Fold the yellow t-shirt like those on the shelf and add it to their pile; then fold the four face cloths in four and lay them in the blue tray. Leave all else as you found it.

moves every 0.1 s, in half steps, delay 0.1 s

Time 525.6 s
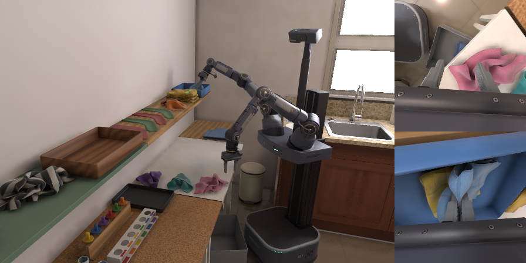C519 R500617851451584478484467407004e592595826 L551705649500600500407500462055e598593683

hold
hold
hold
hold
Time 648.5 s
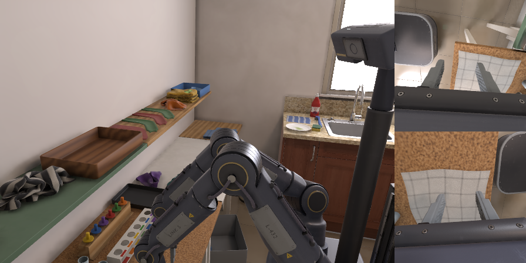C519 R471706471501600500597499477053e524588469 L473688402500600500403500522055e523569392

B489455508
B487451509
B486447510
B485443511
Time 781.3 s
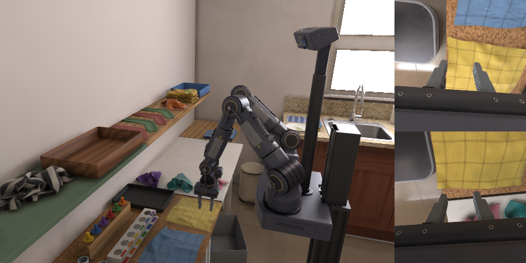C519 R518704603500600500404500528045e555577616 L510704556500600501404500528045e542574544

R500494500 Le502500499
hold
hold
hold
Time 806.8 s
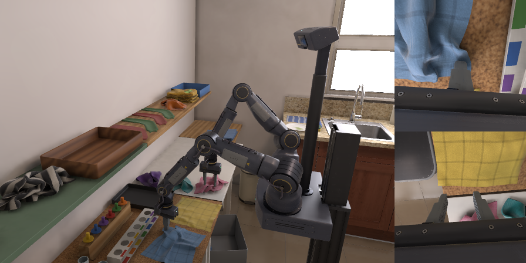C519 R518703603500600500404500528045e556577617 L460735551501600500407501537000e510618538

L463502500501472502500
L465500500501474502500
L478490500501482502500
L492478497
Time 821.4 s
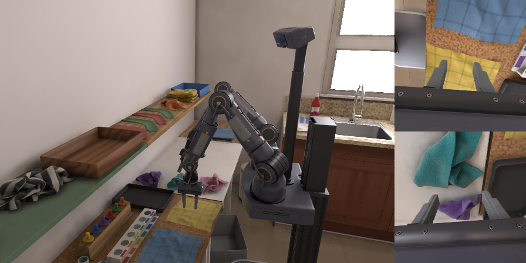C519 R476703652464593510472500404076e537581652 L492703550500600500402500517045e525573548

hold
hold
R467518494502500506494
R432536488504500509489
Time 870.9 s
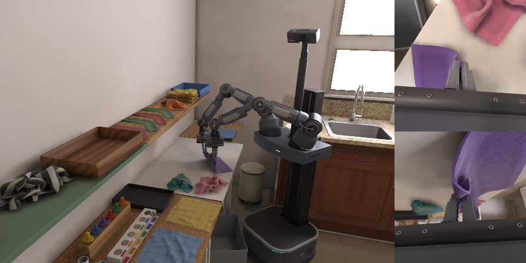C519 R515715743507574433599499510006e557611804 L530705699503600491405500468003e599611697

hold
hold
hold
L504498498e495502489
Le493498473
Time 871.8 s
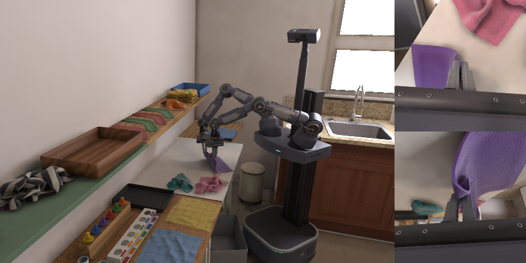C519 R516715743507574433600500510006e557611804 L530705699503600491405500468003e597610688

Le489510459
Le490514461
Le490518461
R504498500499500503500 L507500501e495512467
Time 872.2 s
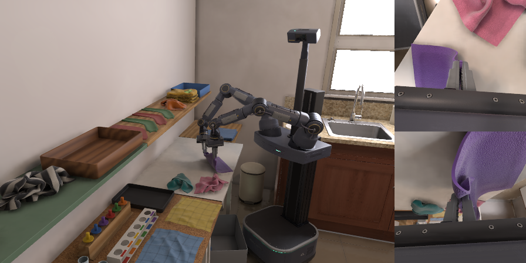C519 R515715743507574433600500510006e557611804 L530705699503600491405500468003e595612679

R511500506498500505500 L518504507497500508500e506482484
R520504511497500508500 L532508514494500516500e513458501
R525506513498500510500 L538508518493500520500e518448512
R526508511498500510500 L540510518495500519500e519452520
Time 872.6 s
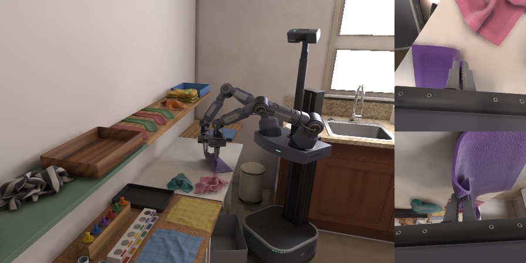C519 R518716745504573432599505510006e560612808 L535707702494599488406490468003e597605678

R528512510498500510500 L545518513494500518500
R531514511495500509500 L550526516494500518500
R533516512496500510500 L551532517493500520500
R533516510498502510500 L548532516493500520500
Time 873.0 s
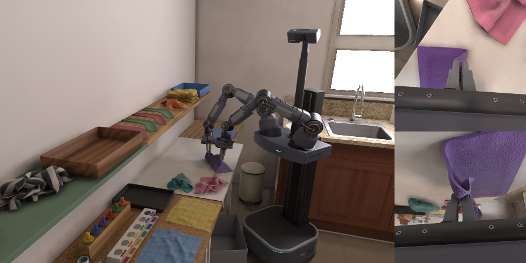C519 R524719747499572430599511510006e564614814 L544712705481597484408477469003e602598686

R532518508498502510500 L546538515493500520500
R529520507498500510500 L543544514493500520500
R529522507496500510500 L542548512492500521500
R527520508497500508500 L537542510493500520500
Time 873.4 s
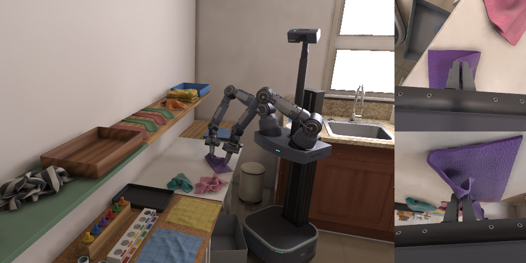C519 R530724749494570429598518509006e569619820 L553721708468592480412463470003e608598706

R523518508497500508500 L529536507494500518500
R515516504 L521530504495498513500
R512516503498500505500 L517530504495498513500
R512510502 L515524504496500510500
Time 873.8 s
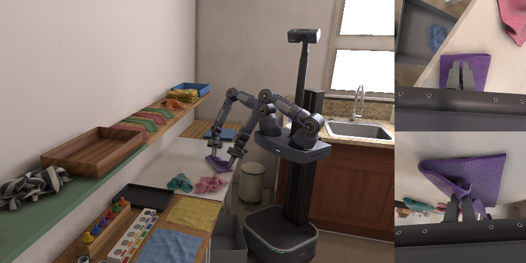C519 R533728750491568428597523509006e572624824 L558729709458587476417452471003e617606725

R510506502499500503500 L510514502
L504504500
L501500497501500502500
hold
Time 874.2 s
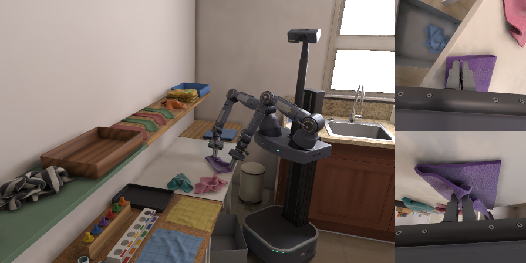C519 R534729750490568427597523509006e573625825 L559730709456586476418450472003e620610731

L503498501
hold
hold
hold
hold
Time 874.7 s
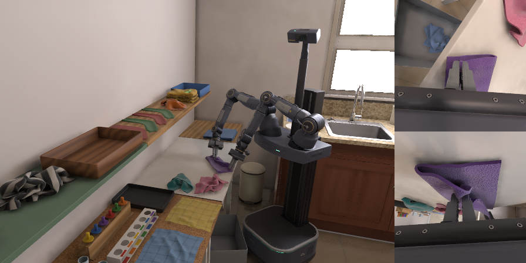C519 R534729750490568427597523509006e573625825 L559730710456586476418450472003e620610731

R502498499501500502509 L501500502500500500510
R502498499501500502524 L501502502500500500513
hold
R503498501500500500529 L504500500500500500516
R505490511 L513490505
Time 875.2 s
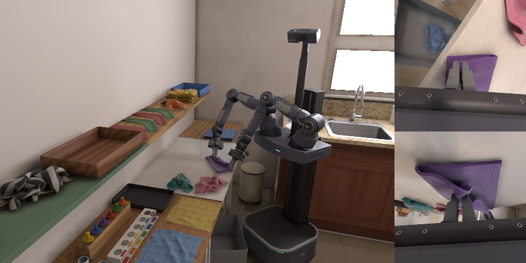C519 R534729750490568428597524509013e573625825 L558731710456587476418451472012e620610731

R507480521500500500520 L521478508498500501504
R507472525 L527470512
R505470528500500500510 L528466510502500499509
R507462532e516458502 L530458498505500487500
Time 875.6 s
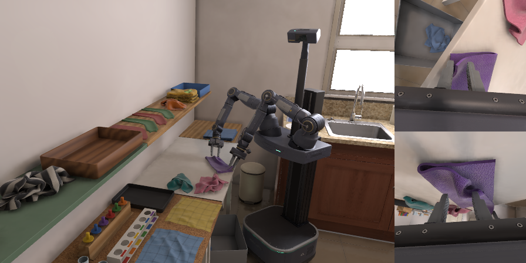C519 R535724755490568428597523509050e576620827 L563726712456587476418450472031e624605732

R506452539500500500510e523450503 L529448487511500474509
R507444541 L528440479512498467500
R508448538 L526442480512500467500
R507464527 L521458487508500477500
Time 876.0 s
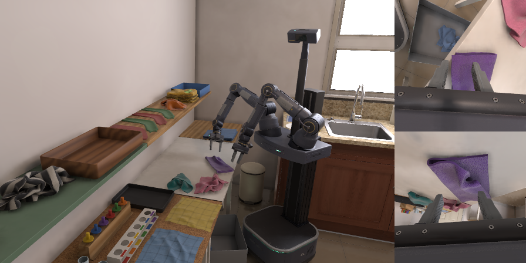C519 R536714764490569428597523509060e582610827 L569715709475595482410470469040e613588704

hold
hold
L500500500500500500500
hold
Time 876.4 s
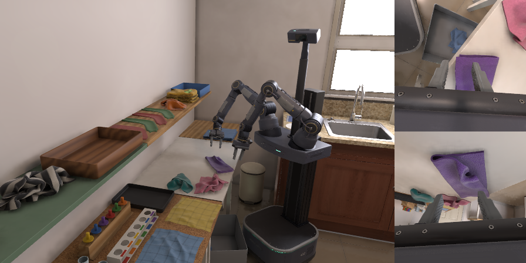C519 R536713765490568428597523509060e583609828 L570713709479596483409474469040e612587699

hold
R502498499
R500498500
L503498497
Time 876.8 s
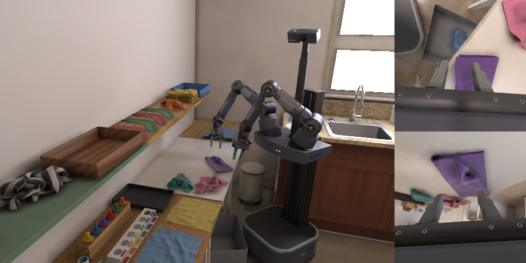C519 R536713765490568428597523509060e583609828 L569713709479596483409474469040e612587699

hold
hold
hold
R503506486512500497496
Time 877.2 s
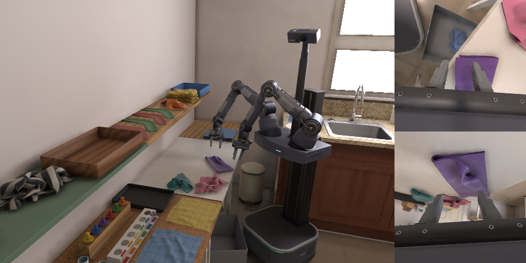C519 R536713765490568428597523509060e583609828 L570713708479596483409474469040e612586698

R504512474525498493493
R503514466531498491500
R504516468533498490496
R505516470531498491500
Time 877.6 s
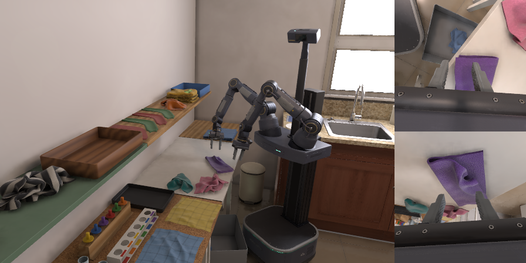C519 R536716759495581442598515514049e573601816 L570713708479596483409474469040e612586698

R503514471532498493496
R503514471532498493500
R504514468531498491497
R505512470531498491500
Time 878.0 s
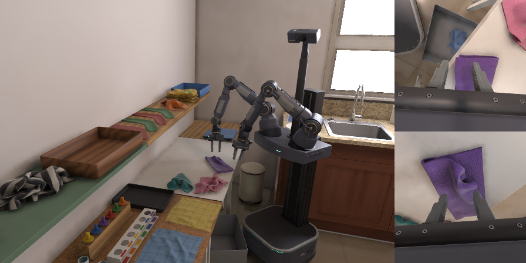C519 R537720752502593463598505518042e561594797 L570713708479596483409474469040e612586699

R503514471531498491500
R503518481520500496500
R503526492
R503530501
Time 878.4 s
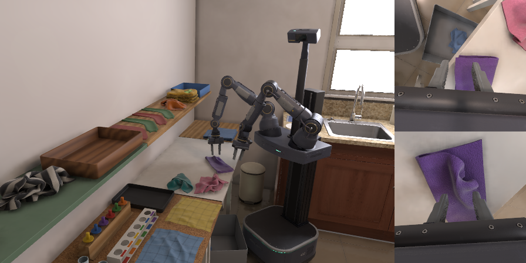C519 R537724749505597474598500518042e555593781 L570713708479596483409474469040e612586699

R502530499
R501532497
R502530499
R502518499
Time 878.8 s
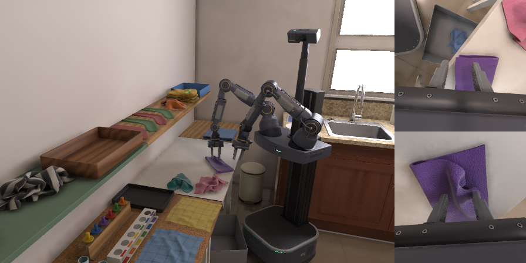C519 R537730749505596474598500518042e552599782 L570713708479596483409474469040e612586699

hold
hold
R504498498500498500492
hold
R502498499
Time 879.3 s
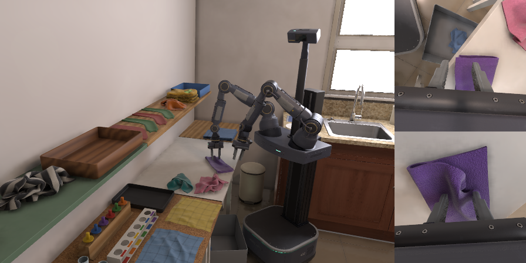C519 R537731749505596474598500519042e551600782 L570713708479596483409474469040e612586699

hold
R503498501500500500490
R503498501500502500490
R502498499500502500503
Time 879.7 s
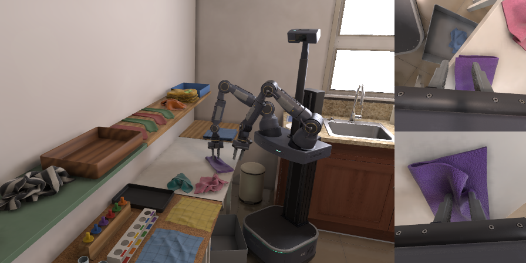C519 R537731749505596474598500519024e551600782 L570713708479596483409474469040e612586699

R502498499501500502500
hold
hold
R502498499500500500500
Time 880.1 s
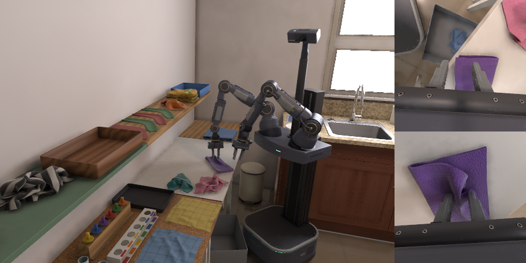C519 R537731749505597474598500519027e551600782 L570713708479596483409474469040e612586699

R502498499500500500490
R502498499500500500490
R502498499500500500490
hold
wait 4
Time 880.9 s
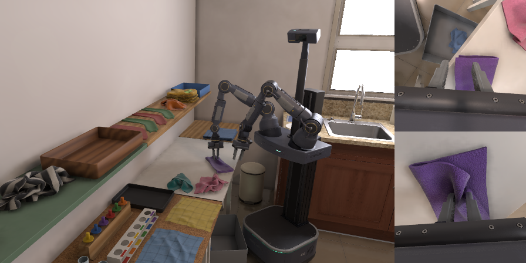C519 R537731749505596474598500519018e551600782 L570713708479596483409474469040e612586699

R502498499500500500492
hold
hold
R504498498500500500504
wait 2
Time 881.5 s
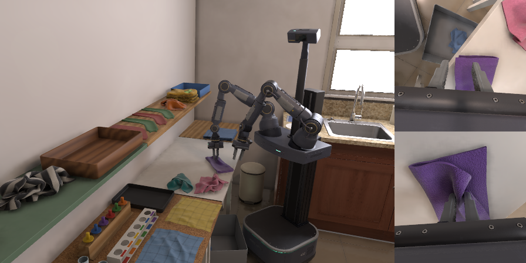C519 R537731749505596474598500519013e551600781 L570713708479596483409474469040e612586699

R503498501500500500490
hold
hold
R502500499
hold
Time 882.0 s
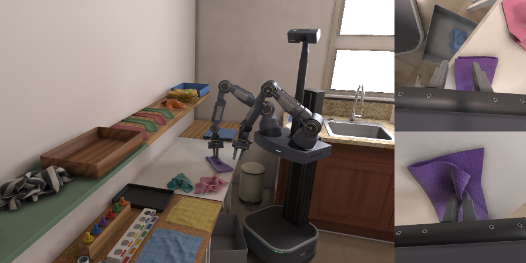C519 R537731749505596474598500519007e551600782 L570713708479596483409474469040e612586699

hold
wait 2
R497484499504500490500
R492468497509500476500
R489458494511500469500e496478441
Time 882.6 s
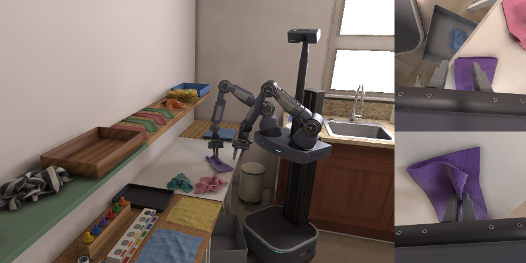C519 R536728749512596477598492519007e551598778 L570713709479596483409474469040e612587699

R491456495511500469500
R491454495511500469500
R494456496511500469500
R497472497507500480500
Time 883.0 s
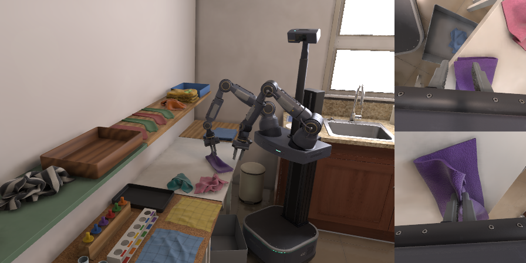C519 R533719748533593484594470517007e551596768 L570713708479596483409474469040e612586699

hold
hold
hold
hold
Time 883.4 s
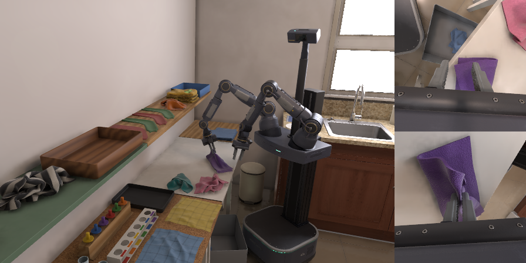C519 R533718748536592485593466517007e550596768 L570713709479596483409474469040e612586699

R504498494500500500540
R504498490500500500540
R504492490500500500540
R503486497502500499540
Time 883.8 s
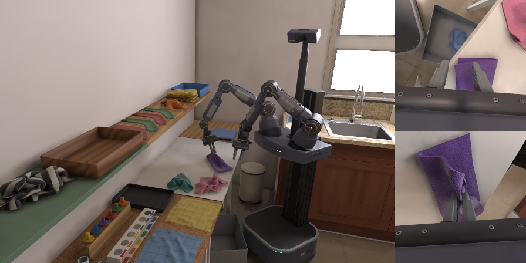C519 R534718747536592485593467517009e550596767 L570713708479596483409474469040e612586699

R502484499502500499540
R504484500501502502531
R512480508498512510500
R522478515497524519500
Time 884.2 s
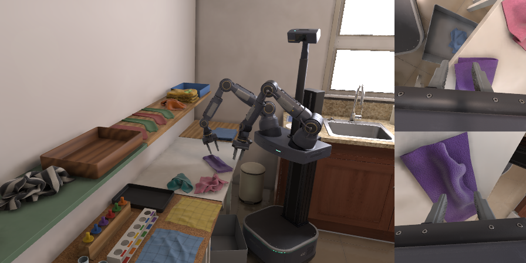C519 R534715747534593484594469514055e553592768 L569713708479596483409474469040e612586699

R528476519497532523500
R528474519498534525500
R526474519498534525500
R526474519498532525500
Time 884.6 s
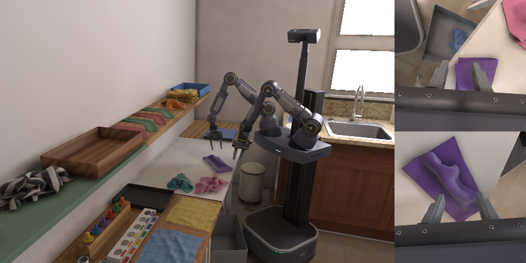C519 R539710751513596477599485492055e561581776 L570713708479596483409474469040e612586699

R526474519498532525500
R525476518499530522500
R518484512500520515500
R509492505
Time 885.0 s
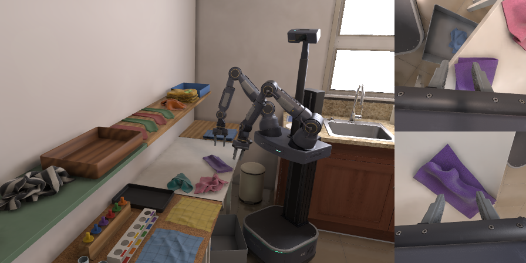C519 R544706755493597475596500473055e570575782 L570713709479596483409474469040e612586699

L502500499
hold
R503500501497500499497 L499498503502500499500
R499504513489494500500 L483496516513500495500
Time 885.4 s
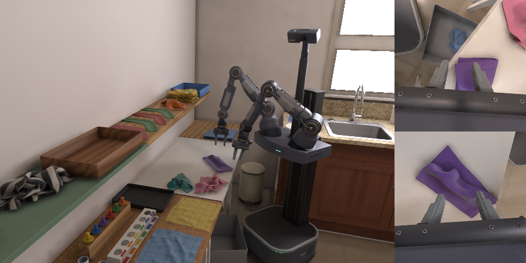C519 R544706755493596474596499473055e570575783 L569713709479597484408475468040e612587698

R495508528478486500500e508534584 L465494530524502490503
R492510538471484504500e515544600 L453494537529502486500
R493510540469482504500e519548596 L452492540530502485505
R493508540471482504496e519550585 L451492538533502486500
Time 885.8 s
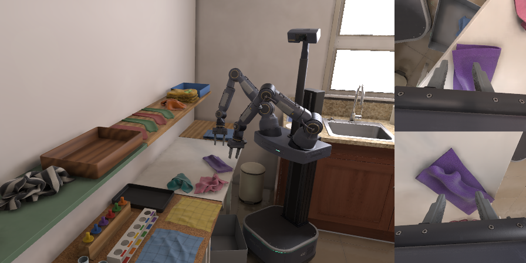C519 R542708762495590458598497483052e573583801 L560712716488599502407489466045e603593681

R495508539471482504493e516552574 L454492539531502487500
R495508539471484504500e514554564 L454502546525500493500
R496510541470484502500 L456516556520498500500
R496508541470484502500 L457524562516498506500
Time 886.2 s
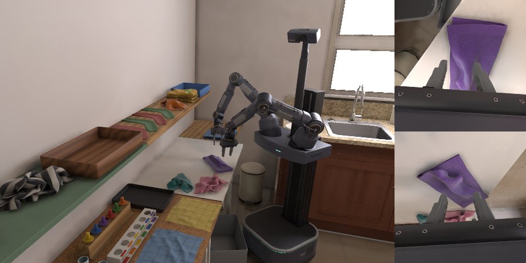C519 R540710771501578438600497497045e576593814 L550713727493598521406501465045e598604672

R496508541471482504495 L455524563514496507500
R496508541471482504500 L457522562514498507500
R496506536473484503500 L457522562514498507500
R499504522483490501500 L458522559514498507500
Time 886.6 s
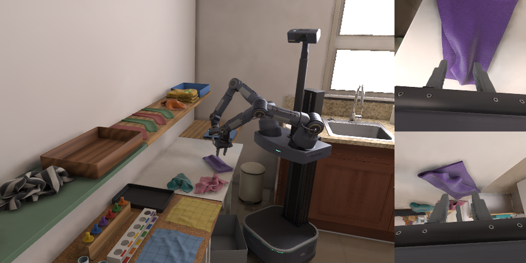C519 R539712779507566425600499508040e577606822 L541718738489595529407500464045e594616677

R501500508 L461524556513496505500
L474526535
L491528515503500503500
R504498498 L501530502
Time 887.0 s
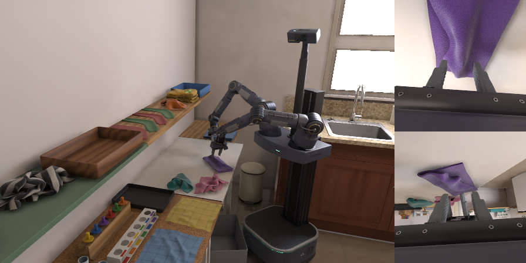C519 R539712780508564424599500510040e577608823 L535724746487593534407500463045e593626682

L504530498501500502500
L504532498
L502528499
L502518499
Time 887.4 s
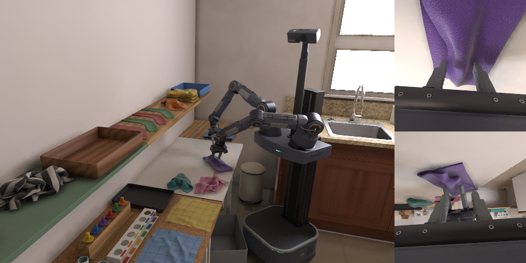C519 R539712780508564424599500510040e577608823 L536731746486593534407500463045e593631683

hold
hold
L504498498500500500491
hold
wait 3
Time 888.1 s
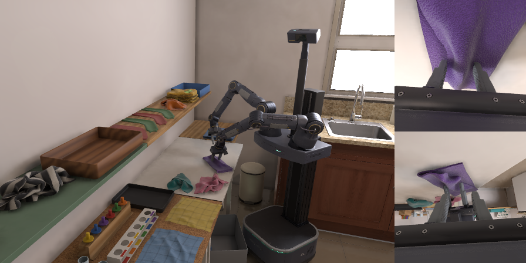C519 R539712780508564424599499510040e577608823 L536731746486593534407500463036e593632683

hold
L502498499500500500492
hold
hold
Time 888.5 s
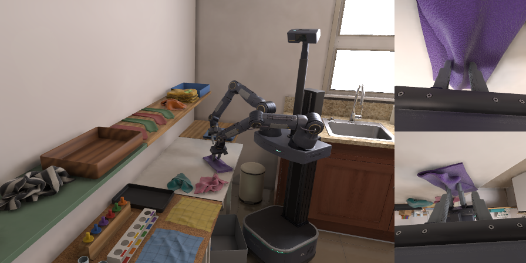C519 R539712780508564424599499510040e577608823 L535731746486593534407500463028e593632683

hold
L502498499500500500490
L502498499500500500490
hold
